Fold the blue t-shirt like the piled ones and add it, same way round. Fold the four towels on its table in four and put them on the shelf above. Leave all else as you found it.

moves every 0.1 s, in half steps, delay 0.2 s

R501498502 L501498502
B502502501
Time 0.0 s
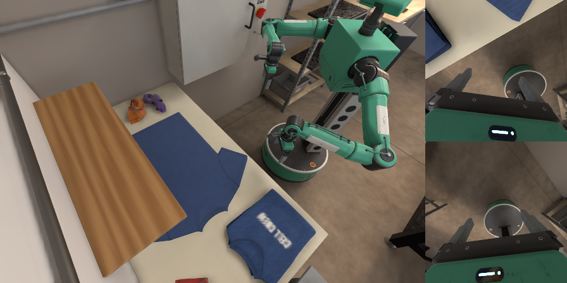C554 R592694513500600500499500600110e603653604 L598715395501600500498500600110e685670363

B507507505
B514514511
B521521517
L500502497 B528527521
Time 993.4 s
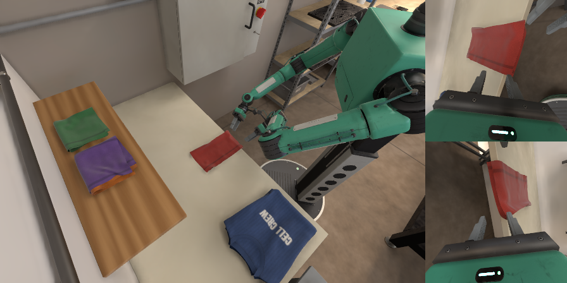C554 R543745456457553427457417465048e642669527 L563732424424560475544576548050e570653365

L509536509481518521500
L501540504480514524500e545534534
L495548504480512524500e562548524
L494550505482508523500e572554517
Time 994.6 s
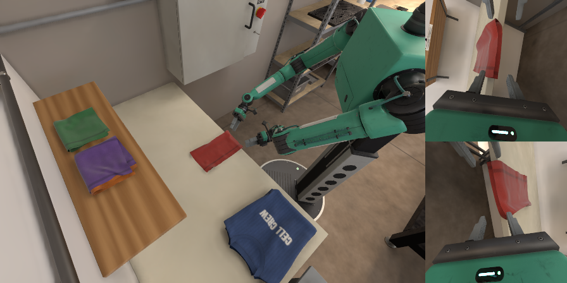C554 R543745456457553427457417465049e642669527 L564747428407531478527594521054e588667377

R480496475 L478498494e497504482
R480498475503500500505 L478498494502500499504e495502484
R481498477 L476496495e495500486
R481496477 L478496496e498502487
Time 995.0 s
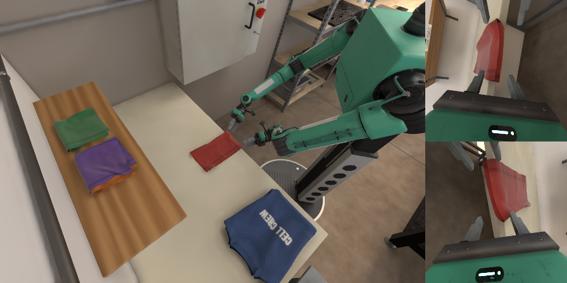C554 R539745452457553427457417465068e638670524 L559747427408531478527594521058e588667374

R484498475 L478496494e498502487
R487500475 L477498492e496502488
R486500473 L475498493
R487500475 L476498495
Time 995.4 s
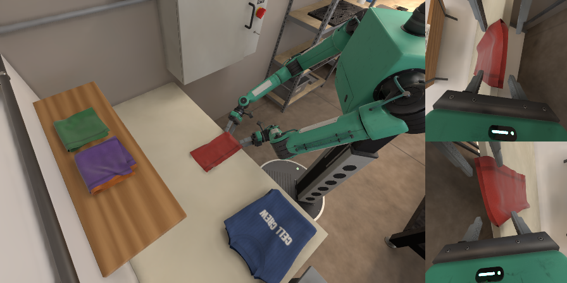C554 R535745447457554427457417464068e634670520 L554747426408532478527594522058e587667371

R491498484
L498498497
hold
hold
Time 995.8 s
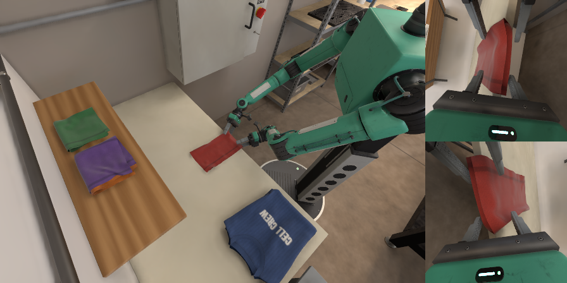C554 R533745443457554427457417464068e631671518 L551747426408532479527594522058e586667370

hold
R502494496 L502494499501500502500
R502490496 L502490499
R502488499499500498500 L503488498
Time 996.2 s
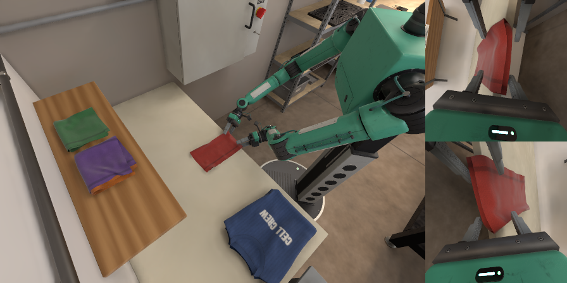C554 R533745443457554427457417464068e631671518 L551746426407531479527594522058e586667370

R502490499 L504488499498500501500
R502490499 L504488499
R503490498 L504486502
R503490498 L503486500
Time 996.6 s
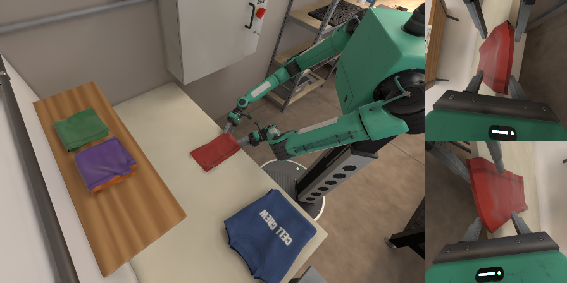C554 R533743443458554427456417465068e631670519 L551744426407531479526594521058e585666370

R502490499 L503486500
R501488502 L502486499
R502488499 L500486497
R502492499 L500490497
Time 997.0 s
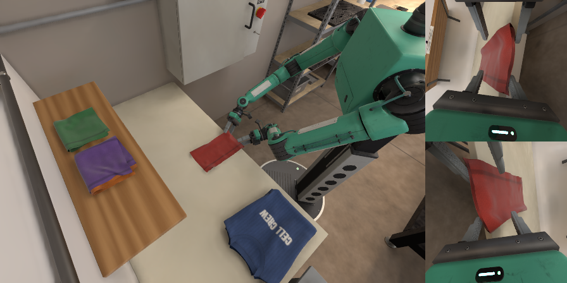C554 R534741444458554427456417465068e631669521 L552742426407531479526594521058e584666369

L502494499
R502496499
hold
hold
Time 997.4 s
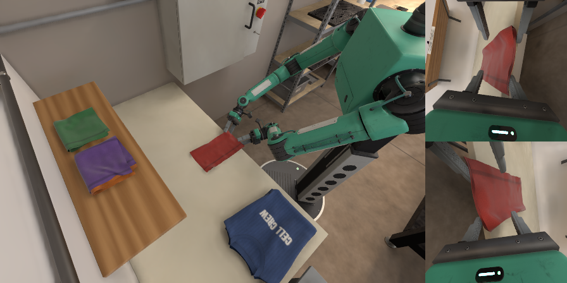C554 R534740444458554427456417465068e631669522 L552740426407531479526594521058e583665368

R500498497501500502497 L499498496
R499498496501500502494 L496496495502500499494
R499498496501500502494 L498498497
R502500499500500500494
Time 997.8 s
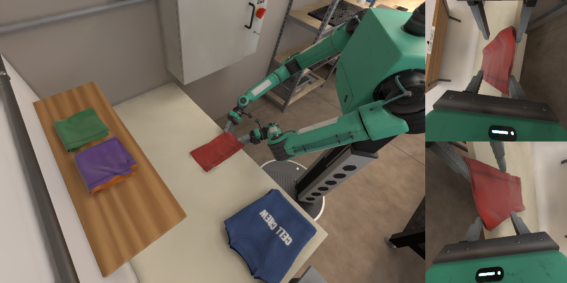C554 R534740444457554427457417464062e631669522 L551740426407531479526594522057e582665368

R506502501500500500494 L502502499500500500494
R506502501500500500494 L502504499
R504502502500500500494 L504504499500500500494
R504502502500500500494 L504504499
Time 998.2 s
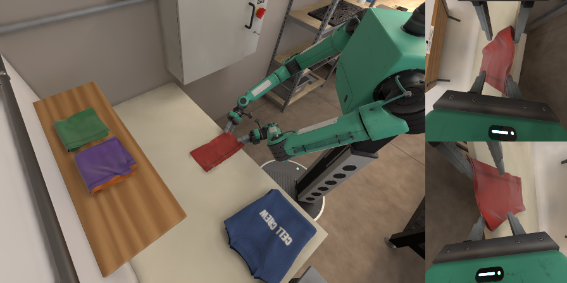C554 R534741444457554427457417464050e632669521 L551741426407531479527594522046e583665368

R506504501501500502494 L503504500500500500494
R506504501501500502494 L503504500
R506502501500500500494 L503502500501500502494
R506502501500500500494 L502502499
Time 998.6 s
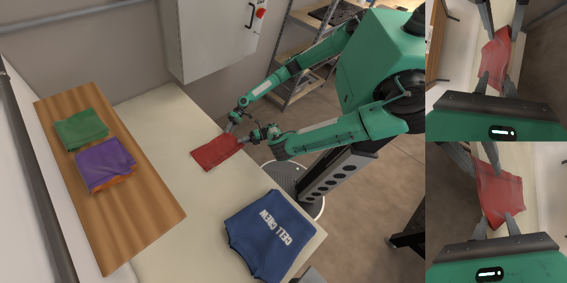C554 R535742445457553427457417464038e633670521 L552742426407531479527594522034e584665369

R506502501500500500494 L502504499500500500494
R504502499500500500494 L504504499
R503502500500500500494 L504504499500500500494
R504502502500500500494 L502504499
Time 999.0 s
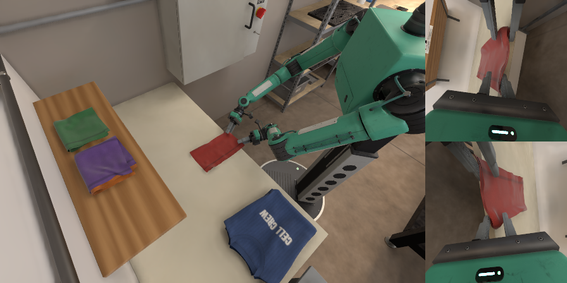C554 R535743445457553427457417464026e634670521 L552743426407531479526594522022e585666369

R503500500500500500494 L502502499500500500494
R502498499500500500494
R502498499500500500494 L502500499500500500497
R502498499500500500495
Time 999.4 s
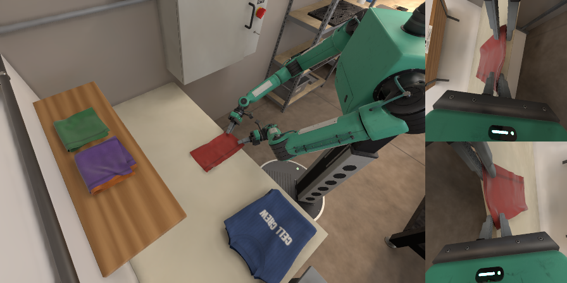C554 R536743446457553427457417465014e634670521 L552744427407531479526594522010e585666370

R503498498500500500497 L500498497500500500497
R502496496501500502497
hold
R502498499500500500497
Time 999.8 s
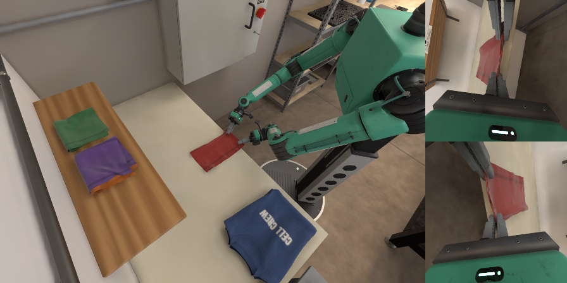C554 R536743445457553427457417465004e634670521 L552744427407531479526594522003e585666370

hold
L502498499500500500504
R500498497500500500504
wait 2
R502498499
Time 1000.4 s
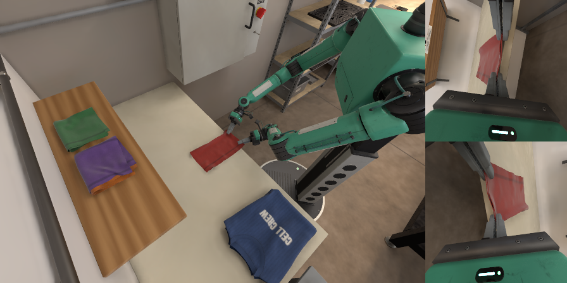C554 R536743445457553427457417465003e634671521 L552744427407531478526594522003e585666370

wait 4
R494472492505500494500e469470525 L494472492507500493500e469480478
R488444487510500490500e444446545 L487446485512502486500e443462452
R482434486512500489500e438436547 L479434481514502485500e439456443
R486438483509500489500e443442534 L480436480512502486500e447460444
R486434483507504490500 L482434481511502487500e451458446
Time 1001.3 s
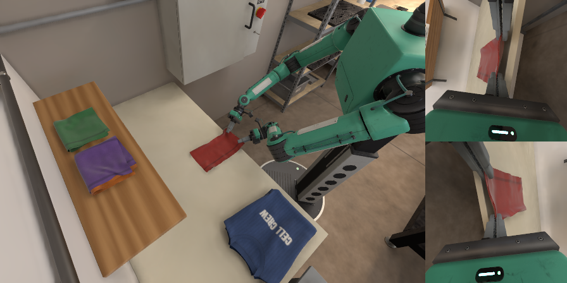C554 R534736444459558430453421461003e626661528 L550737425410538481533591527003e576660361

R487434485507508493500 L479434481507506490500e456456446
R486436483507512493500 L478436479507508490500e459452446
R484436482507512493500 L478438479506508488500
R484438482507512493500 L478438479506506488500
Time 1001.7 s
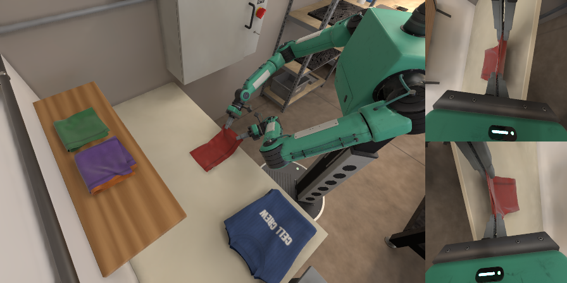C554 R530723441460565435447426459003e617651533 L545723421413548487542585531003e567651349

R486436483505510494500 L475436479506506488500
R486436483505510494500 L476438478506508488500
R485438486505512494500 L478438479506508488500e474444447
R487438485505514494500 L479438481506510488500e477442448
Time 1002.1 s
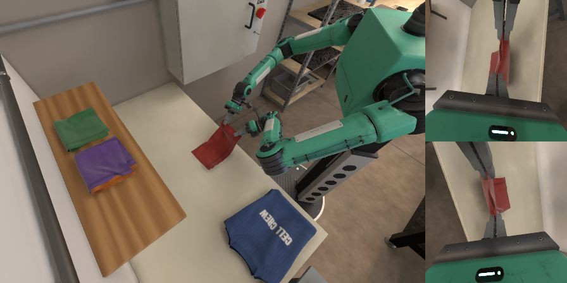C554 R527710438459570442440431460003e613648533 L540710417418556494552579533003e561640337

R487436485505516496500 L477436482506512488500e481440447
R487438485503516498500 L477438482503512488500
R488438487503516498500 L477438482503512488500
R488436487503516498500 L477436482503512488500
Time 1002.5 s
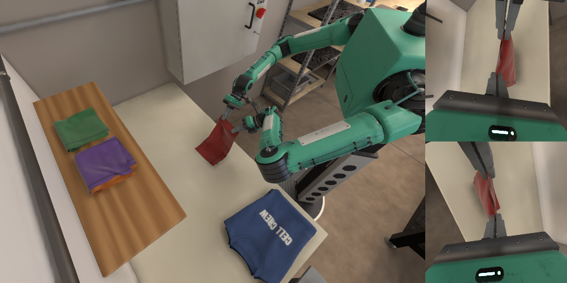C554 R523697435456573449433435465003e609646531 L535697413423563503561573532003e557628325

R489436488503516498500 L478436484503514488500e494438447
R493436490503516498500 L481436484505514489500e498438452
R497434492503516498500 L482436486503514490500e502442452
R500432493503518498500 L483432487501516492500e505442452
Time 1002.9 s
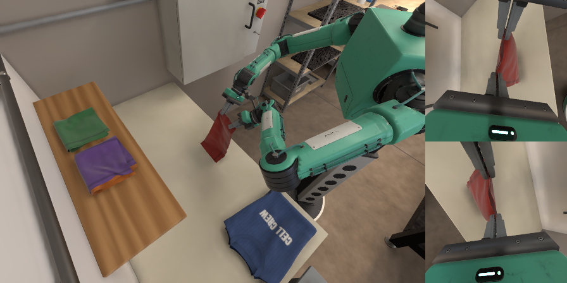C554 R521684432451575456428437471003e605644529 L530684409430570512570566527003e556615314

R502434496502520496500 L485432489501520494500e507440455
R502430496499522496500 L485430489502522496500
R503432493500520497500 L485432489502520496500
R504432495502520496500 L489430491499520496500
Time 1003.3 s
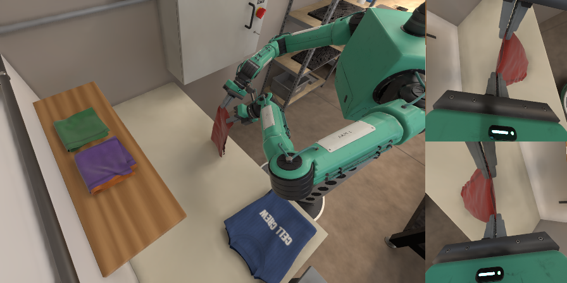C554 R520669431448577464423439481003e600641526 L526670407436573522577561518003e558603304

R505436496502520496500 L490436493499520496500
R503458498500514497500 L494458495500512497500
L499484498
hold
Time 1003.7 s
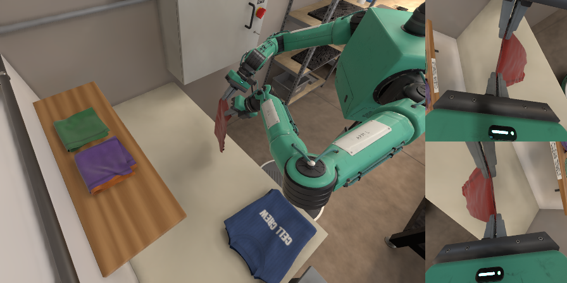C554 R521656429445579472420441492003e594637523 L523656405442575531580559508003e561594297

R502498503
hold
hold
R504498502 L504500499
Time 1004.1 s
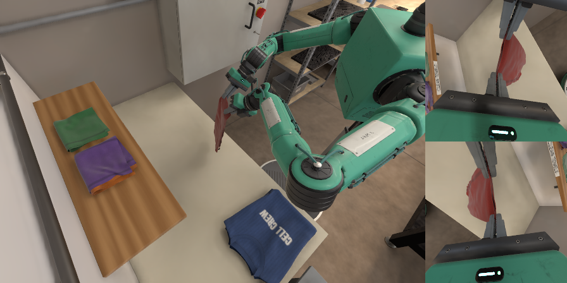C554 R520655429445579473419441493003e594637523 L523656405442575532581559507003e561594297

hold
hold
hold
hold
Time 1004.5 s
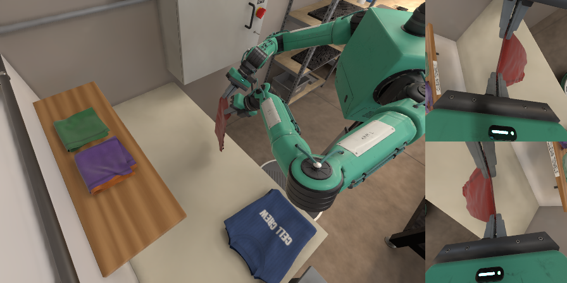C554 R521655429445579473419441493003e594637523 L523656405442575532581559508003e561594297

hold
hold
hold
hold
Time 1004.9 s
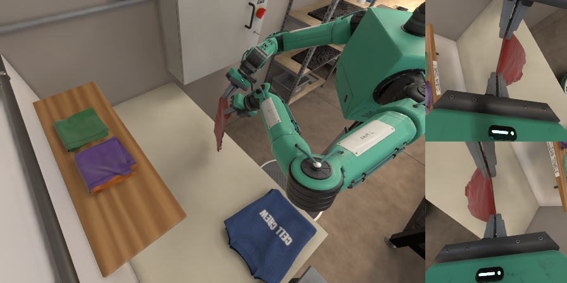C554 R521655429445579473419441493003e595637523 L523656405442575532581559508003e561594297

hold
hold
hold
hold
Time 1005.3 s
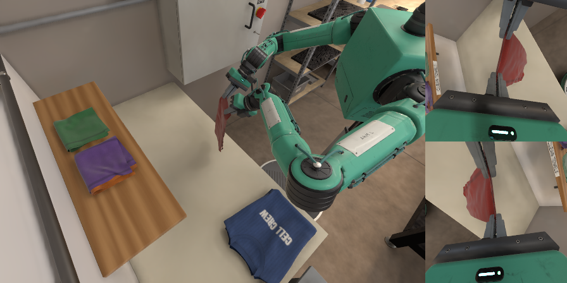C554 R521655429445579473419441493003e595637523 L523656405442575532581559508003e561594297

hold
hold
R504496502 L503496500e497488502
R504484502e497484500 L503486500e498480504
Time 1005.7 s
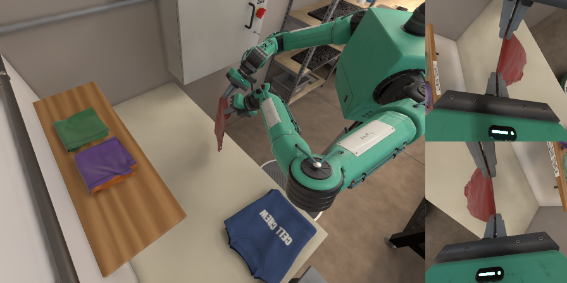C554 R521655429445579473419441493003e595637523 L523656405442575532581559508003e561594297

R502468503e497466500 L503468500e498470501
R503454500e497454500 L504454499e498458501
R504448502e496452498 L504448499e498452501
R504448502e496454498 L504446499e498454501
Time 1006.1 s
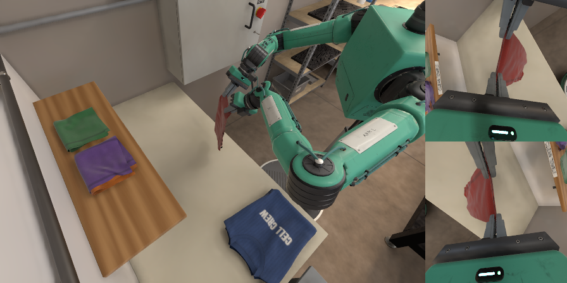C554 R520651429445579473419441493003e594631523 L523651405442575532581559508003e560587297

R504456502e499458498 L503454500e498458501
R503470500e503466498 L502470499e498466504
hold
L503498500
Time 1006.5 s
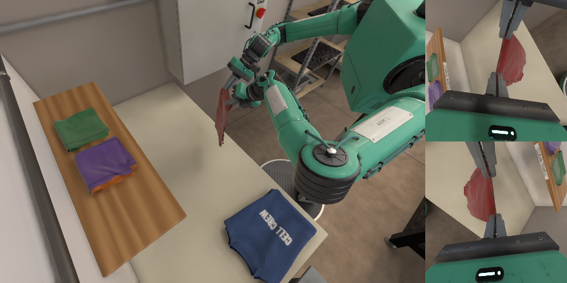C554 R521640429445579473419441493003e594622523 L523641405442575532581559508003e560578297

hold
hold
hold
hold
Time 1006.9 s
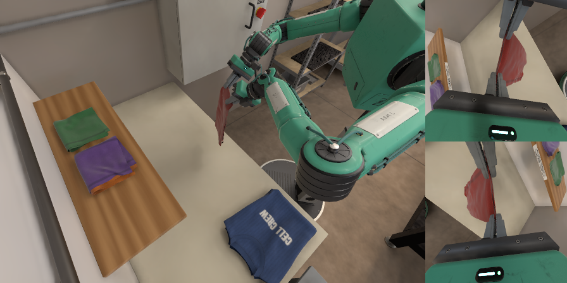C554 R521640429445579473419441493003e594622523 L523641405442575532581559508003e560578297

B503500505
R502498503 B511500515
B520500527
B528500539
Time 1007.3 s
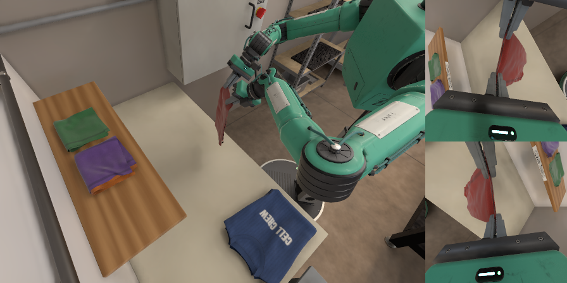C554 R519640427445579471420441491003e590622522 L522640402441575530580559509003e561578295

B536500549
B543501558
B547502564
B550502570
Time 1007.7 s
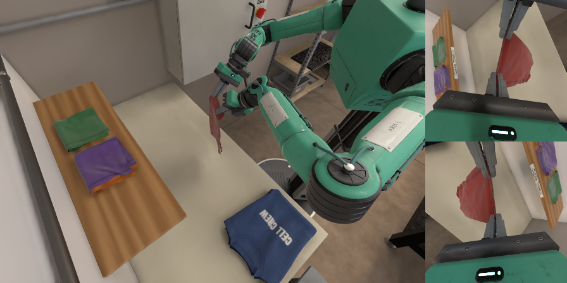C554 R503640408450579464421441480003e561622511 L509641384438575522578559520003e563578283

B551502572
B551502572
B551502570
B547501565
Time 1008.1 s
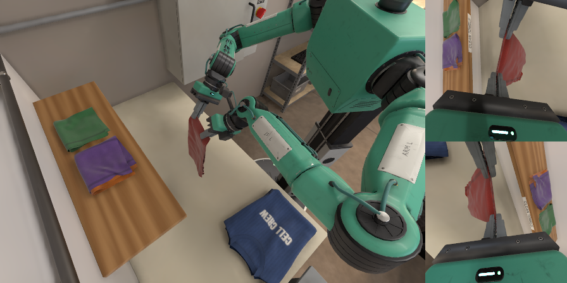C554 R485640373459579454427441464003e520622487 L496641351435575509572559536003e571578265

B542501558
B537501551
B529500541
B520500529
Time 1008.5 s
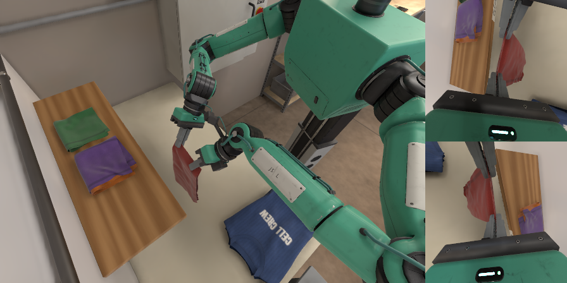C554 R476640343468579448435441452003e491622461 L491641323434575497565559548003e579578251

B511500516
hold
hold
hold
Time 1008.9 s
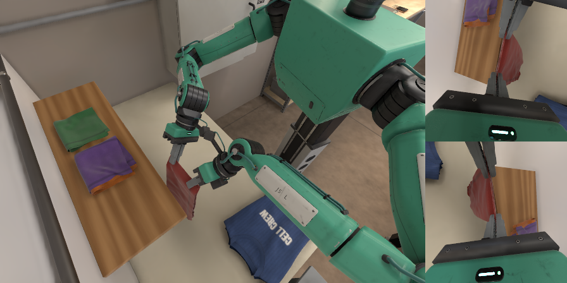C554 R475640332470579446438441448003e482622452 L491641313434575493562559552003e583578247

hold
hold
hold
hold
